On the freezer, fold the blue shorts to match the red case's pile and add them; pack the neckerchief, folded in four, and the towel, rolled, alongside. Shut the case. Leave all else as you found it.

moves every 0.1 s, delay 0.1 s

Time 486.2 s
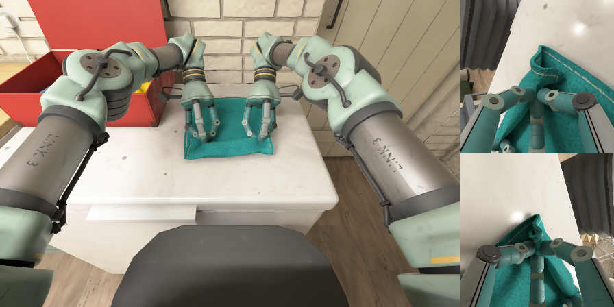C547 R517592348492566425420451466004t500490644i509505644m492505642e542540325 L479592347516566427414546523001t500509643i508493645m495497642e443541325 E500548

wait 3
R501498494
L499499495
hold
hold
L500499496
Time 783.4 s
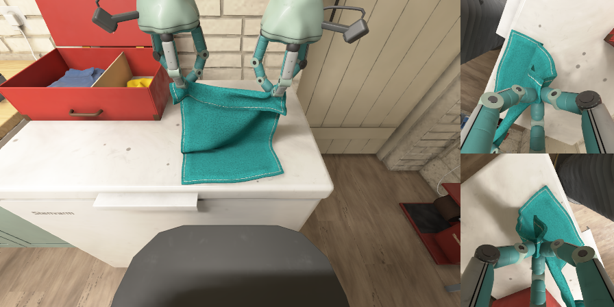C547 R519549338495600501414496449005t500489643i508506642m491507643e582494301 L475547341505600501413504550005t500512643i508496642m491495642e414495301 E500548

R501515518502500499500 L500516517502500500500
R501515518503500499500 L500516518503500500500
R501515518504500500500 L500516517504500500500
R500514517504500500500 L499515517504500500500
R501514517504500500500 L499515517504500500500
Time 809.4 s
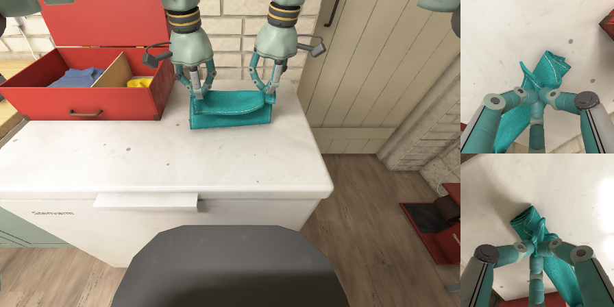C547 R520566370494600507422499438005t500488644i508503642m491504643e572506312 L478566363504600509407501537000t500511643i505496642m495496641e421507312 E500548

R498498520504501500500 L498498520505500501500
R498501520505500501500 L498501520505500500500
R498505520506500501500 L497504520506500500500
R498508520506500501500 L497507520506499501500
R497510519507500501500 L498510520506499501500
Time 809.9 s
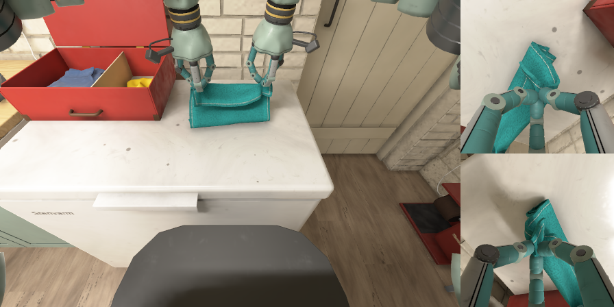C547 R519566379493599514422503438005t500488644i508503642m491504643e568508315 L477566372503599515407498537000t500511643i505496642m495496641e424508313 E500548

R498511518507500501500 L498512518506500501500
R498512517507500501500 L498513517507500501500
R498513516506501501500 L498513516507500501500
R498514515506501501500t500520488 L498513515507500501500
R498514515506501501500 L498514514506500501500
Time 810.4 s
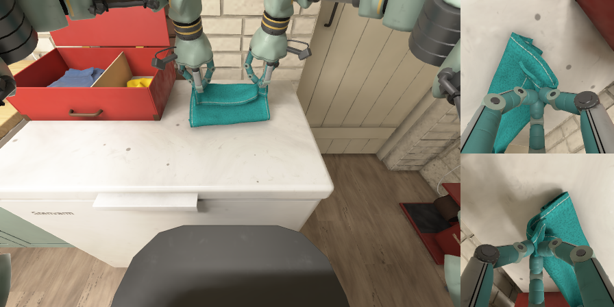C547 R518572387491597522421507439004t500488644i508503642m491504643e566513317 L476572380502597524407493536000t500511643i505496642m495497641e425512315 E500548

R498515514507500501500 L498515513506500501500
R498516512507500501500 L499516512507500500500
R499517511507500501500 L499517512507500500500
R499517510506500501500 L499517511507500500500
R499517509506500501500 L499517509506500501500m521512483
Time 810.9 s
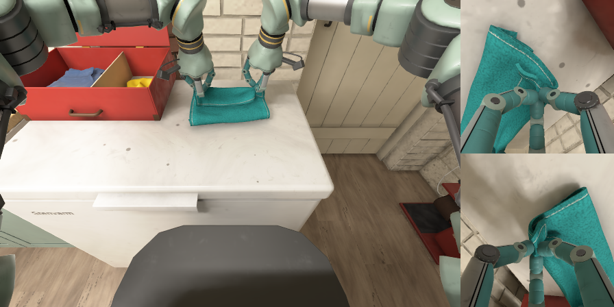C547 R518579393490595531421511440004t500488644i508503642m491504643e567518319 L475578386501595533407489535000t500511643i505496642m495497641e424517317 E500548

R499514507505500501500 L499515507505500501500
R499512505504500501500 L499511504
L499506502502500500500
hold
L500500499
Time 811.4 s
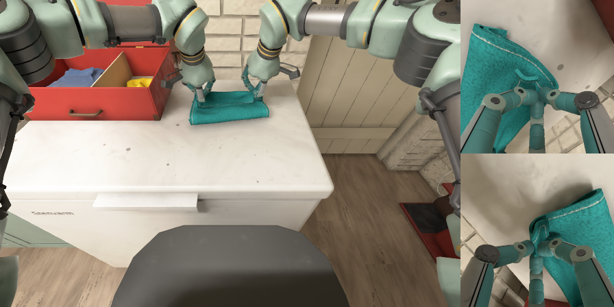C547 R517584397489593536421514441004t500488644i508503642m491504643e568522320 L475584389500593538407486535000t500511643i505497642m495497641e423520318 E500548

hold
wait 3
R500500500501500500500 L499499500501499500500
R500501501 L499500501
R500502502502500500500 L499502502503500501500
R500503503503500500500 L499503503503500501500
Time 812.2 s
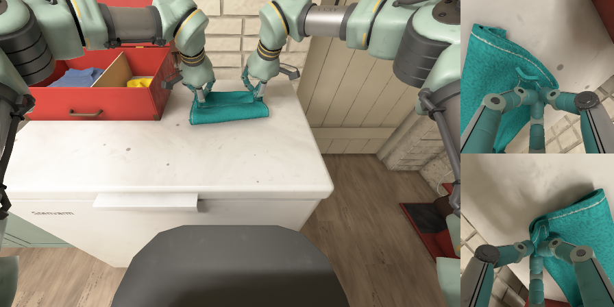C547 R517584397489592537421514441004t500488644i508503642m491504643e568522320 L475584389500592538407486534000t500511643i505497642m495497641e423521319 E500548

R499504504504500500500 L500504504504500501500
R500505505505500500500 L499505505504500500500
R500506505505500501500 L500506505505500500500
R500506505505500501500 L499506505505500500500
R499506504505500501500 L499506505505500501500
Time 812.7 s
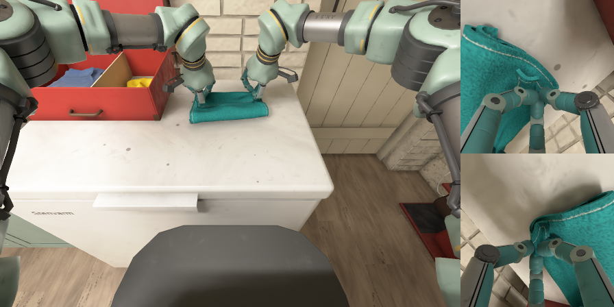C547 R517586399489590541421517441004t500488644i508503642m491504643e569524321 L474586392499590543407483533000t500511643i505497642m495497641e423522319 E500548

R499505504505500501500 L499506504504500501500
R499506504 L500506504504500501500
R500506504504501500500 L500506504504500500500
R500507504504501500500 L500506504504500500500
R499507503504500500500 L499507504504500500500
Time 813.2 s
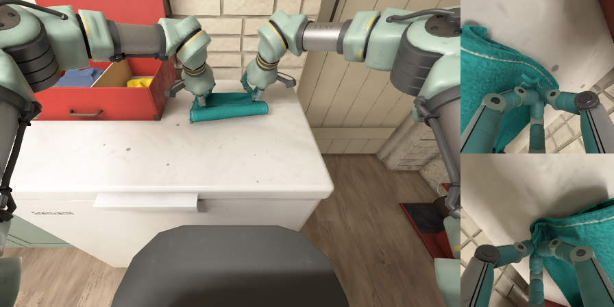C547 R517589402488588547420519443004t500488644i508503642m491504643e570526321 L474589394498587548407480532000t500511643i505497642m495497641e423524320 E500548

R499506503503500501500 L499507503
R500506503503500501500 L499506502503500501500
R500505502 L500505502
R500505501502500500500 L500503501502500500500
Ri477488483 L500502501
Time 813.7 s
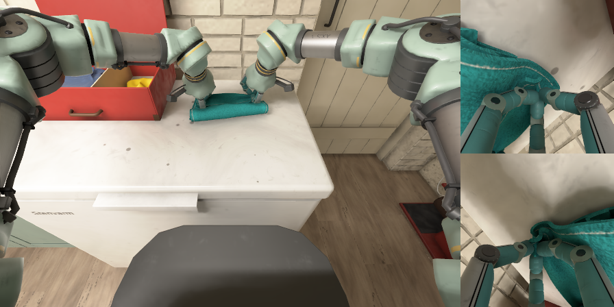C547 R516592404487585551420522444004t500488644i507503642m491504643e570528322 L474592396498585552407478531000t500511643i505497642m495497641e423526320 E500548

L500501500501500500500
L500500500
hold
hold
Ri478488483 Lt500481489m520512484
Rt500514492i484492490m519491488 Lt500487493i486508490m514508491
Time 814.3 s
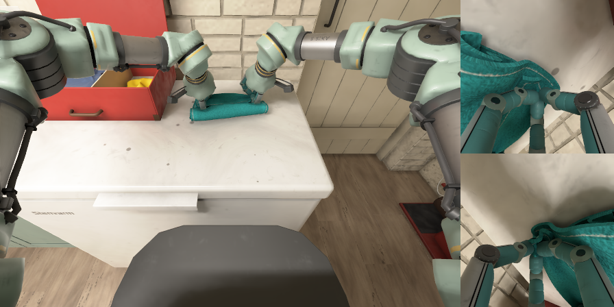C547 R516592404487585552420522444004t500488644i507503642m491504643e570529322 L474593397498585553408478531000t500511643i505497642m495497641e423527321 E500548

Rt500503498i498500499m505499498 L500498499t500499499i500500499m501500500
R500501499t500494502i508506504m494505503 Lt500507503i510495505m490495505
Rt500493503i509507505m493506504 Lt500508503i512494505m489494505
Rt500493503i510508506m494507504 Lt500509503i513493505m489494504
Ri510507505m496504502 Lt500504501i512493504m495497502
Rt500499500i511508505m499501500 Lt500501500i512493504
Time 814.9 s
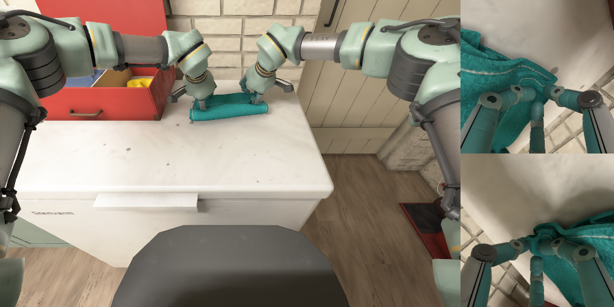C547 R517593404488585552420522444017t500481647i510506644m484509647e570529322 L474593397498585553407478531016t500519647i511494644m485491646e423527321 E500548

Rt500499499i513509505m499500499 Lt500501500i513493504m499499500
R500501499i514509505 L500501499i513493504
R500500499t500498500i516510505m498501500 L500500500t500502500i515492504m498499500
R500499499i517510505 L500499500i515492504m498499500
R499498499t500498500i519511504m498502500 L500498500t500502500i516491503m497499500e505499501
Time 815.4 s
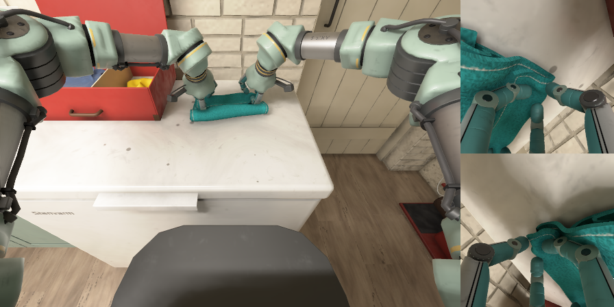C547 R517592405487584552420522444022t500479646i514508645m482510647e570529322 L474592397498584553407478531024t500521647i515491645m482490647e423527321 E500548

R499498500t500498500i518510504m498501500 L500497500i516491503
R500497500t500497500i519511504m497502500 L500496500t500503500i516491503m497498500
R500496500 L500495500
R500494499t500498500i516509503 L500494500t500502500i512493502
R500492499498500500500 L500492499498500500500
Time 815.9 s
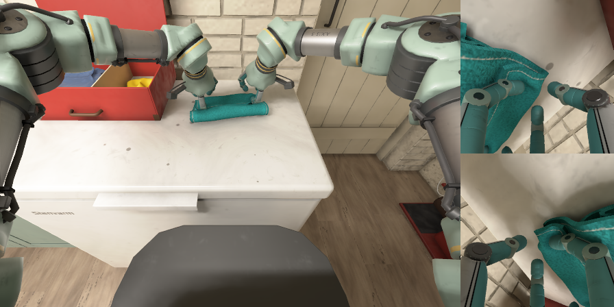C547 R517590405488585552420522444035t500476647i523514647m479512647e570528322 L474590398498585553407478531036t500524647i525486647m479488647e424525320 E500548

R500490498497500500500t500499500i513506502m499501500 L500490499497500500500t500501500m499499500
R500487497494500499500t500499500i509504502 L501486497494500499500t500501500i505497501
R500484496492500499500t500498500i506502501m498501500 L501482496493500499500t500502500i502499501m499499500
R500482494491500498500i501500500 L500480495491500499500i496502500
R499481491490500499500i495497499 L500481492490500499500i492505499
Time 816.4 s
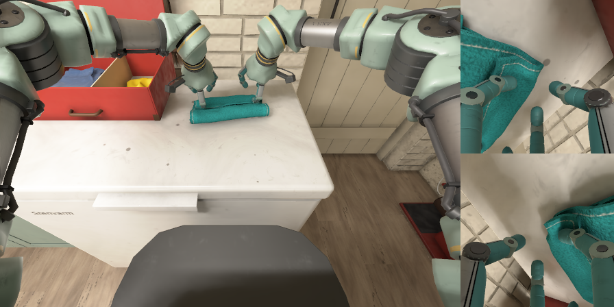C547 R517586405488588547420520443046t500474647i535520649m477513647e567526322 L474586397498588548407480532045t500526647i533481648m477487647e425523320 E500548

R500482487489499499500i490495498 L502483488489500498500i491505498
R500484482489499499500t500502499i494497497m502499499 L505485483489500498500m499500500
R501486477489499498500t500499500i493496499m499500500 L507486479489501498500
R502487474489500498500t500499500i496498499m499500500 L507488476489501498500
R502490473489500498500 L506490475489500499500
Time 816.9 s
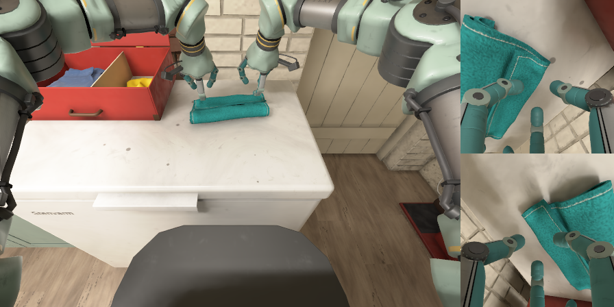C547 R517580399490594533421512440040t500474646i527516647m477513646e563522321 L475580392500594535407487535039t500527647i524486647m477486647e427519319 E500548

R501492474489500498500 L505493476489500499500
R501496477489500498500 L504495479489500499500
R501498480489500498500 L502498481488500499500
R500500483489500498500 L500499484489500500500
R500500486490500497500 L500501486490500500500
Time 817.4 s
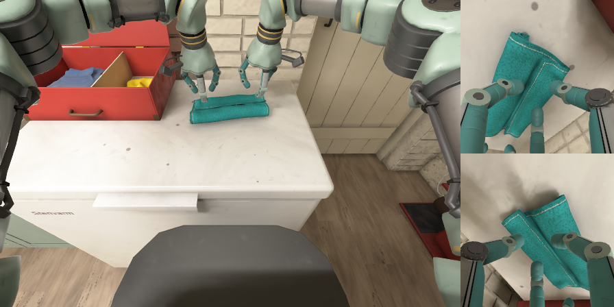C547 R517578390492598518421505439040t500472646i524514646m476514647e562518320 L477578383502598520407495536039t500527647i524486647m476486647e429517318 E500548

R499501488492500498500 L500501488492500500500
R500501491494500498500 L500501491493500500500
hold
R500500496 L500500496
hold
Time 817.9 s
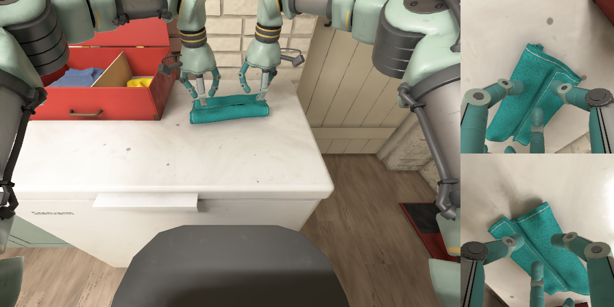C547 R517578385495600507421501438040t500472646i524514646m476514647e558519320 L477578378502600508407499537039t500527647i524486647m476486647e431517319 E500548

hold
hold
R501499501 L500498500
R501499504501500500500 L499499503501500500500
R501499509503500500500 L499499505502500500500
R501500512504500501500m501500500 L499500507
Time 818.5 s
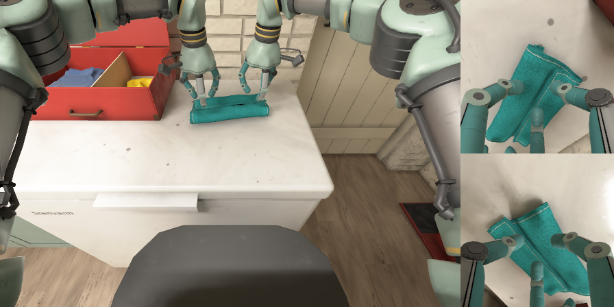C547 R517578386495600507421501438040t500472646i524514646m476514647e557519321 L477578379502600508407499537039t500527647i524486647m476486647e431517319 E500548

R501500515505499501500t500501500 L499500508502500500500
R501500515505499501500 L499500509503500500500
R502500515506500501500 L499501509
R502500515506500501500 L499501509503499500500i499501500m501500500
R502501514506500501500t500503499i495497498m505497498 L499502508503499501500
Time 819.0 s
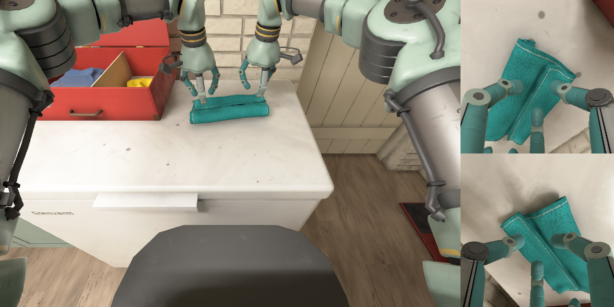C547 R518579392494599513422504438039t500473646i524514646m477514647e555521322 L477579383502599511407498537039t500527647i524486647m476486647e432518319 E500548

R501502513505500501500t500501500i498499500m501500500 L499502508t500499500m502501500
R501502512506500500500t500503499i497498499m504498499 L499502508503500501500m501501500
R500502511506500500500t500499501i501501501m498501501 L499502507503500500500
R500502510506500501500 L499503506503500500500
R500503509506500501500m499500501 L499503505503499500500i499500500
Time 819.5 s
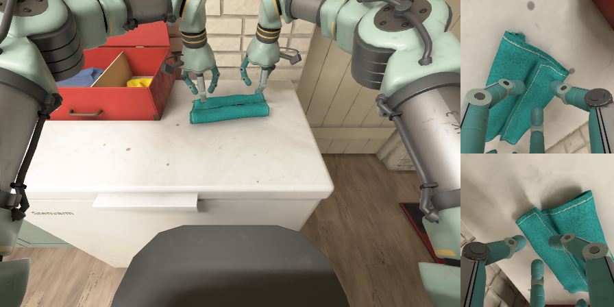C547 R518580399493598521422508438033t500475646i522512646m480512646e553524322 L476580387501599514407496536037t500526647i523487647m478487647e434520320 E500548

R501503508506500501500m499500500 L499504505
R501504507506499501500 L499504505503500501500
R501504506505499501500t500501500 L499504504503500501500
R501504505505500501500m501500500 L499505503t500499500m502501500
R501504503505500501500i499499500 L499505502503499500500i499501500m501500500
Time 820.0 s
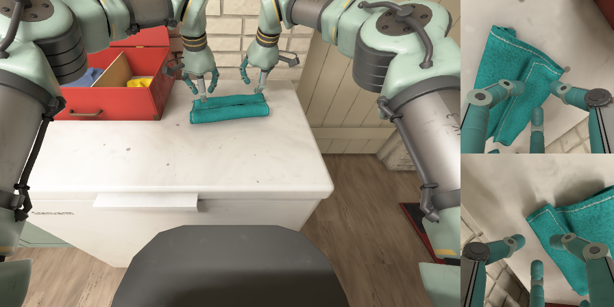C547 R518582403492596528422512439036t500474647i523513646m478513646e555526323 L476582389501598518407494535036t500526647i522487647m478487647e434521321 E500548

R501504502506500501500 L499505502
R501506501 L500506501503500500500
R500508500504500500500 L500508500
R500512500503500500500 L500512500502500500500
R499514499 L499514500502500500500
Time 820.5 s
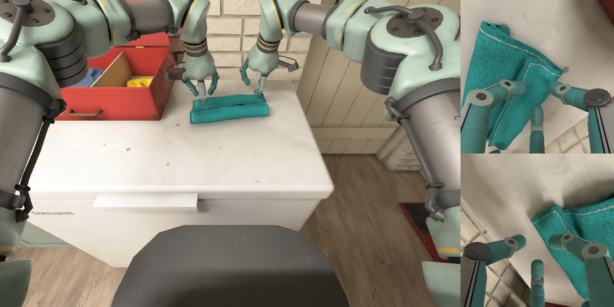C547 R518584405491593535422515439034t500475647i522513646m479512646e559527323 L476585391500598521407493535034t500525647i522488646m479487647e433523321 E500548

R500515499502500501500 L499514500
R500514499502500501500 L500513499502500501500
R500509500503500501500 L500509500503500501500
R499504501504500501500i501500500m499500500e500503501 L500505501504500501500i501499500m499500500
R499501503505500501500 L499501503506500501500
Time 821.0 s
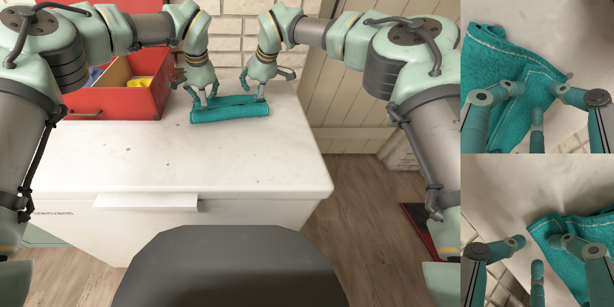C547 R518590406490592538422516440034t500475647i522512646m479512646e561529323 L475591392500597524407491534034t500525647i522488646m479487647e432526322 E500548

R499500504506500501500t500499500i501501500 L499499505507500501500t500501500
R499499506507500501500 L499499507507500501500
R499499509507500501500i501501501m499501500 L499499509508500501500i501499501m499499500
R499498511507500501500i502501501 L499498511508500501500
R499498513507500501500i502501501 L499498513508499501500
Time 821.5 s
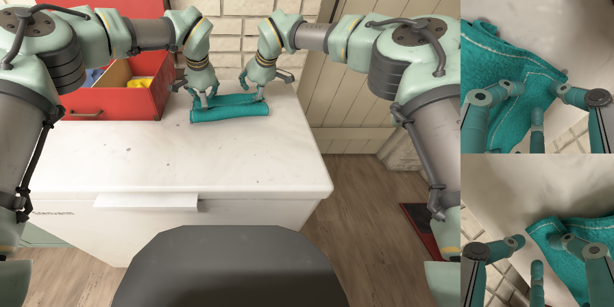C547 R517591409489589545422520441035t500474647i522513646m478513646e563529323 L475592395498595532407487534036t500526647i522487646m478487647e431526322 E500548

R498498513507500501500 L499497514507500501500i501500500
R498498514506500501500t500499500i502501501 L499497514507500501500t500501500i502499500
R499497512505500501500 L499497512506500501500
R499497509504500500500i503501501 L499497509
R499497505503500500500 L499498505
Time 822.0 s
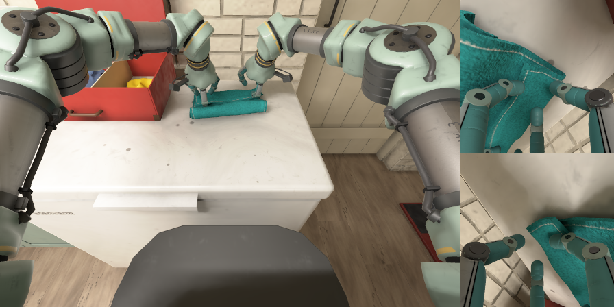C547 R517590415488584552421524443037t500473647i523513647m477513646e561532324 L475591401497591542407482532038t500527647i524486647m477486647e431527322 E500548

Ri502501500 L500498502502500500500
L500499500501500500500
hold
hold
Li500501500
